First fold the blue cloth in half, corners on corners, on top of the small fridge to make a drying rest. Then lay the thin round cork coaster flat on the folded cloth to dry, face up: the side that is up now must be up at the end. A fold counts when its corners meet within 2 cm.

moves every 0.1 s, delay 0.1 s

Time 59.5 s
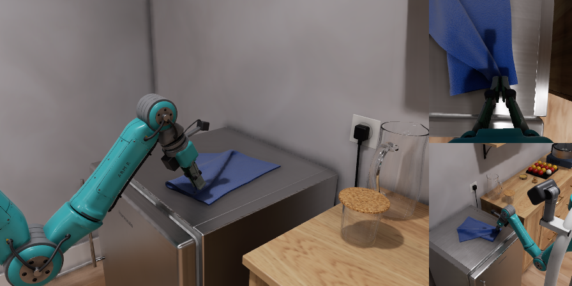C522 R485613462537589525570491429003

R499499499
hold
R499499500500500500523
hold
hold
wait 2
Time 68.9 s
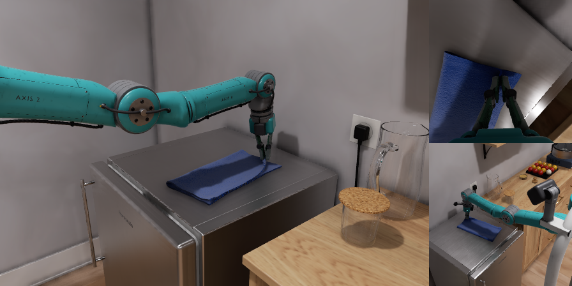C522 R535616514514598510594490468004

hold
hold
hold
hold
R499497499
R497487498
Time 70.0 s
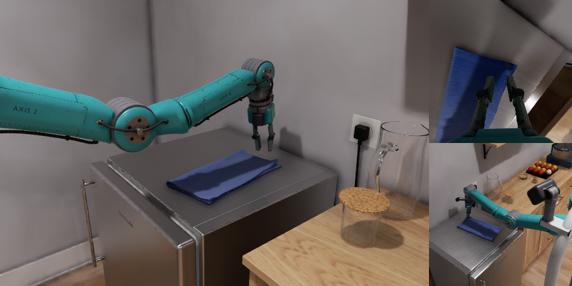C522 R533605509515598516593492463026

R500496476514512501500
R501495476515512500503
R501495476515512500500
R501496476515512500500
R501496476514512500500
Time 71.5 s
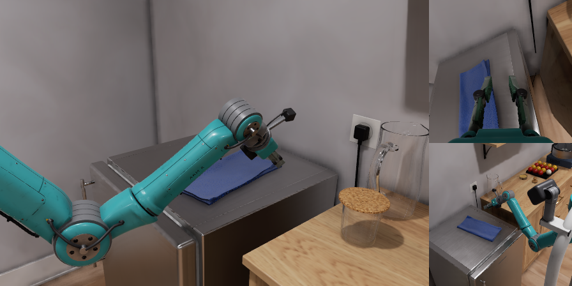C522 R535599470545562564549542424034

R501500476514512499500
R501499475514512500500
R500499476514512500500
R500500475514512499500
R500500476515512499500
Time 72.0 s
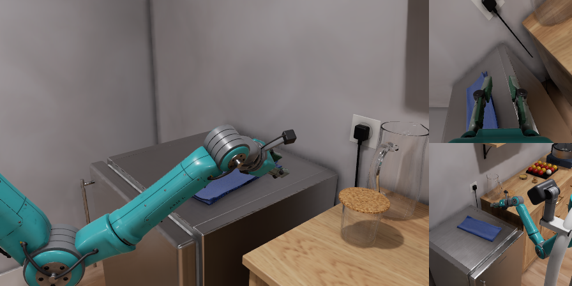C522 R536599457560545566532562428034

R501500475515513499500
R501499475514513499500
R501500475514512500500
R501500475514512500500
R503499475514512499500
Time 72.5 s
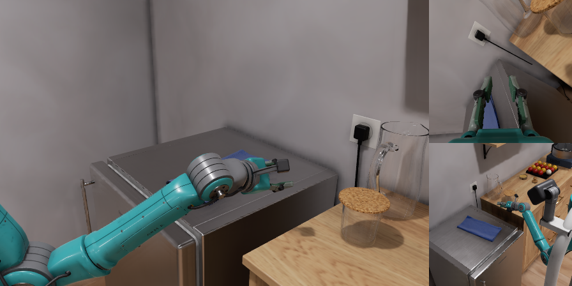C522 R537600443575527560517580442034

R504499475514512499500
R504498475514513499500
R505498476514513499500
R505498476514512500500
R506499475514512500500
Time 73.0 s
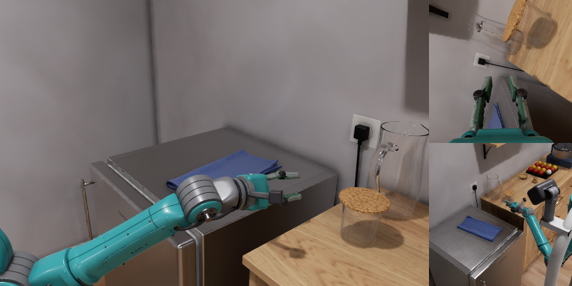C522 R539599430588513546506593463034

R506498475514513499500
R506498475514513499500
R505499476514512500500
R505499477513512500500
R503499482510509500500
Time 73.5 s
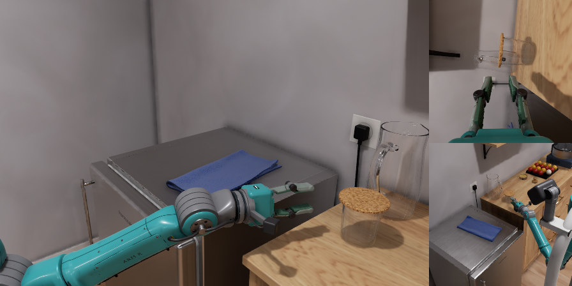C522 R543599416596503527500599488034

R502498488507506499500
R501498493504504499500
hold
hold
hold
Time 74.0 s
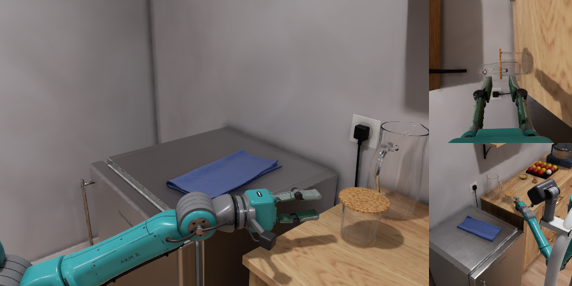C522 R544599411599500517500600500034

hold
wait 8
R497499508497499502500
R494499517493497505500
R492498526490495506500
R491498533488494508497
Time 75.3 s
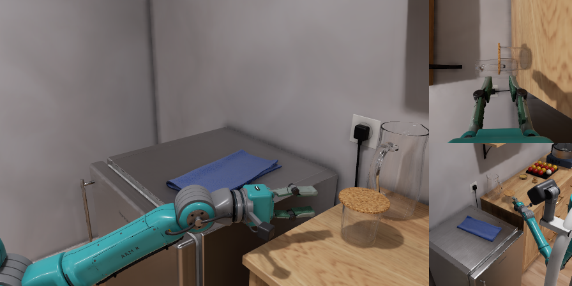C522 R543599414598504518497600495034

R490498536486493509500
R490498537485493509495
R491498537486493509500
R492498537486493509500
R494497537486493509497
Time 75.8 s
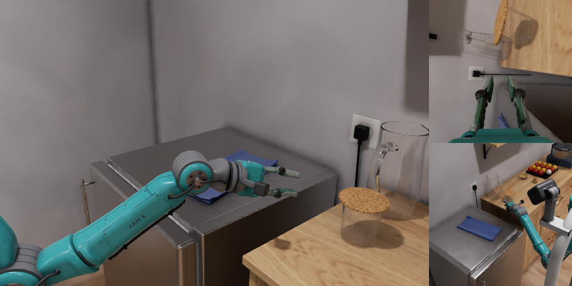C522 R538599436592527527483592466029

R496497537486493509493
R497497538486493509500
R497497538485493509497
R497497537485492509500
R497497537486493509496
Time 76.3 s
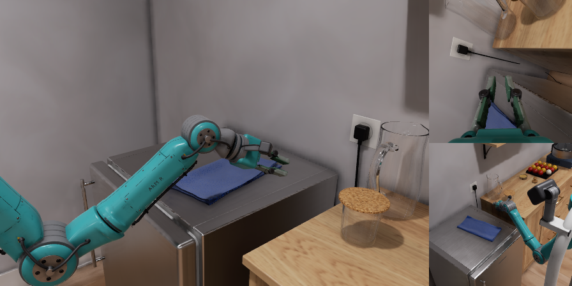C522 R536598457583549527475575439019

R497498538486493509500
R497499538486493509497
R497500538486493509500
R497501538486493509500
R497502539486493509497
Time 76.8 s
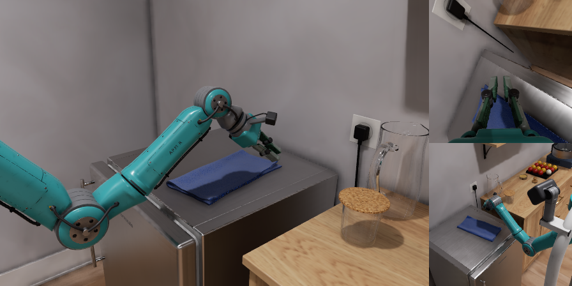C522 R535599478569569522474552418012

R498503539486494509496
R498504539486494509500
R497504540486493509500
R496505540486493509500
R498506538486493509494
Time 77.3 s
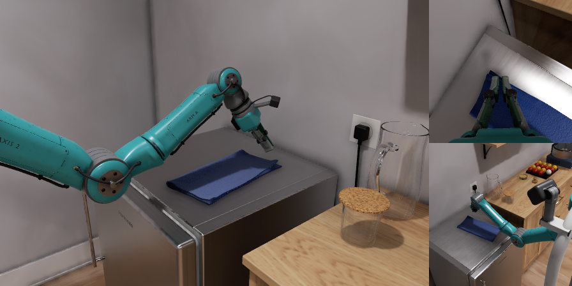C522 R534602500555583508479523405006

R503511532487493508500
R508517524489494507500
R511518511493496505500
R510515502497498502500
R506509498
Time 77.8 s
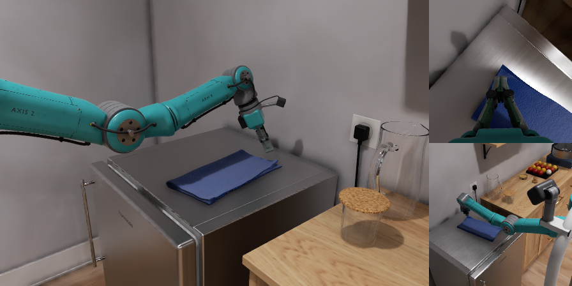C522 R537609513544590495487501401000

R502502498500500500500
hold
hold
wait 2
R500498499
R501498499
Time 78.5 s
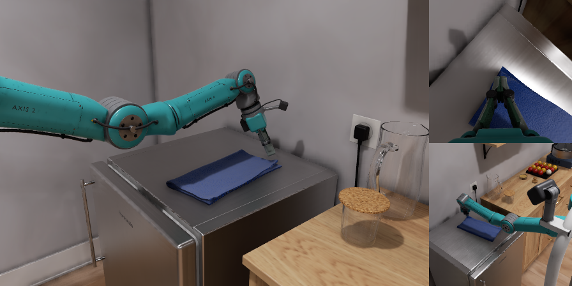C522 R539612513543590494487500401000

hold
hold
hold
R503504498
R506509498500499499500
R506509498
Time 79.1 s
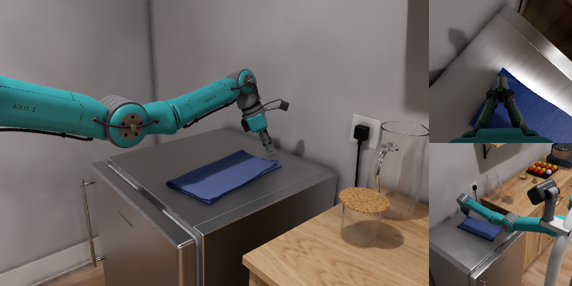C522 R540612513543590495487500401000

R505507498
R506505498
R506504499
R505504499
R504504498
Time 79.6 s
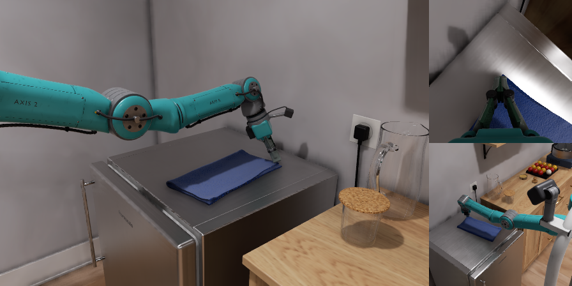C522 R544618512544590495488500401000

R502502498
hold
hold
R499499499
hold
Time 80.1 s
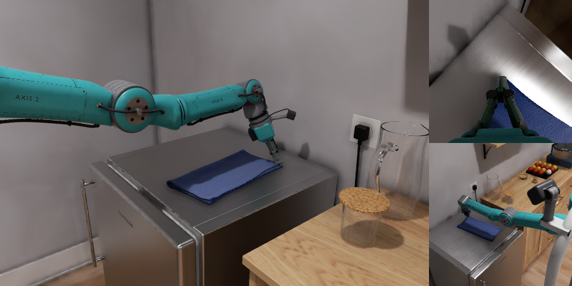C522 R545619512544590495488500401000

hold
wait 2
R498499499
R497499499
hold
hold
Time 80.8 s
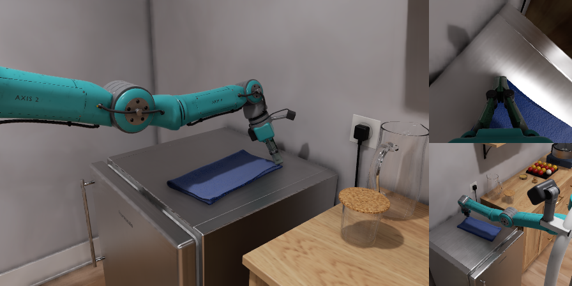C522 R545619512544590495488500401000

hold
R498487499
R497476500
R496474500
R495479499
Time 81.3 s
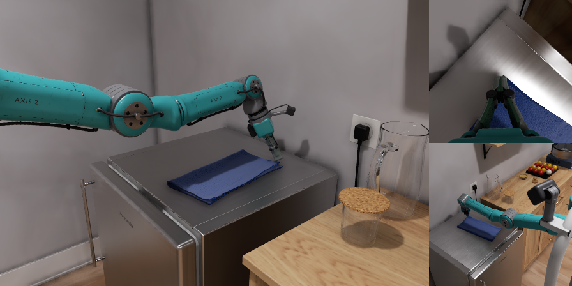C522 R545614512544590495488500401000

R496488499
hold
R499498499
hold
R499498498501501500510
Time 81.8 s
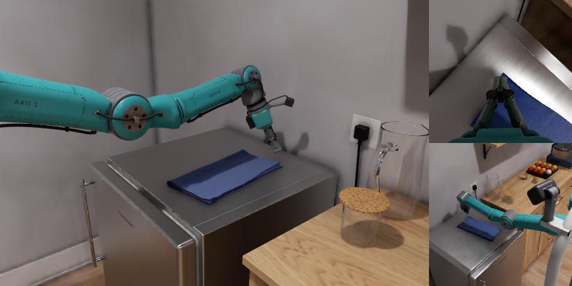C522 R543609513544590495488500401000

R499496492503502499507
R499493483506503496514
R498491473510504494500
R497490467513506493513
R497489463514507492500
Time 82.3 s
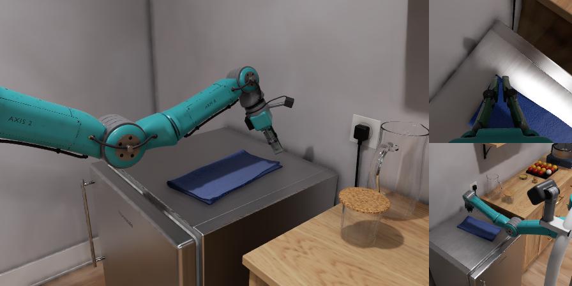C522 R543607506548588501484510402007

R497489463514507491513
R498489462514507491500
R497490463514507491503
R497492463514507491500
R497495463514507492500
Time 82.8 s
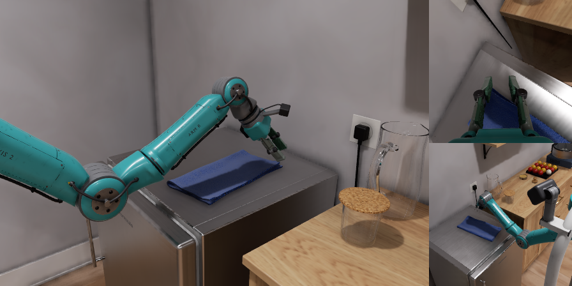C522 R541601487562576516476539411034

R498496463514507492500
R498497463514507491500
R497498462514507491500
R497500463514507491500
R497500463514507491500
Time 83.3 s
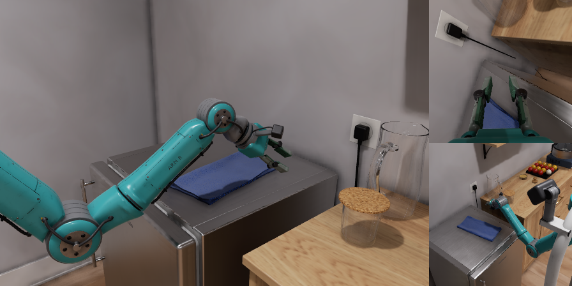C522 R540600465577558526474566430034

R497500462514507491500
R497500462514507491500
R498500463514507491500
R499499463514507491500
R501499463514507491500
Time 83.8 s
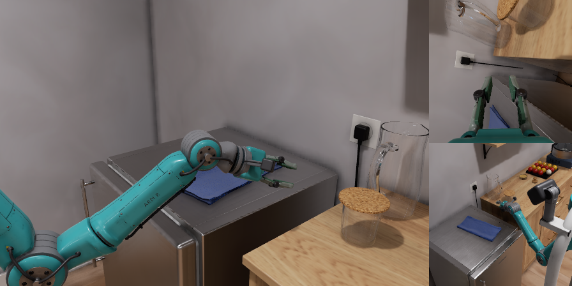C522 R539600444588538528478586454034

R504499464514507491500
R506499464514507491500
R508498464514507491500
R510498464514507491500
R510498465514507491500
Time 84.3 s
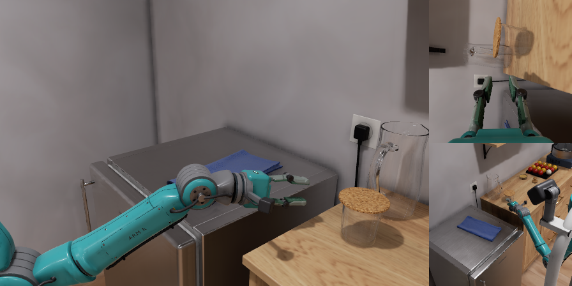C522 R542600427595518524488597478034

R509499468513506492500
R507499476509505494500
R504498483506504496500
R501498491503502497500
hold
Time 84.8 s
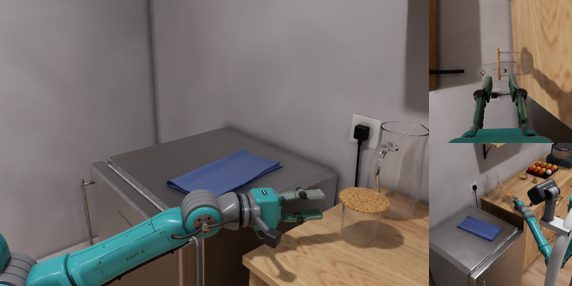C522 R547600411599501516499600500034

R499499499500500500500
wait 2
R500498500
hold
R503498500500500500495
R511497502
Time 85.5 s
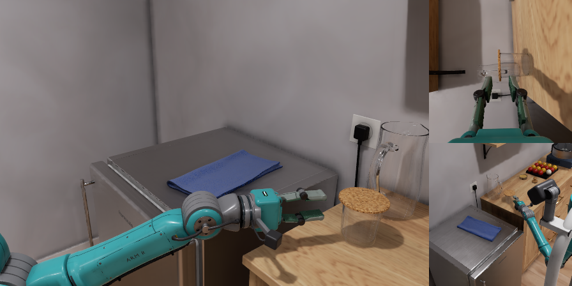C522 R547600411599501516499600500034

R517497503500500499490
R517497503
R515497502
R512498502
R510498501
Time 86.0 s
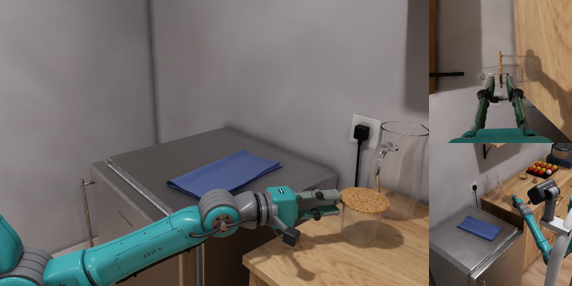C522 R556599413599500516500600500024

R509499501
R507499501
hold
hold
R499498499501500500476
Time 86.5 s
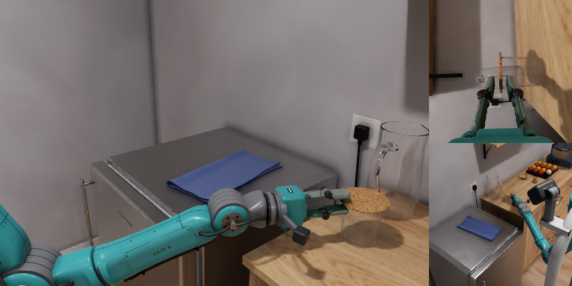C522 R560599413599500516500600500024

hold
R499498500500500500500
hold
hold
hold
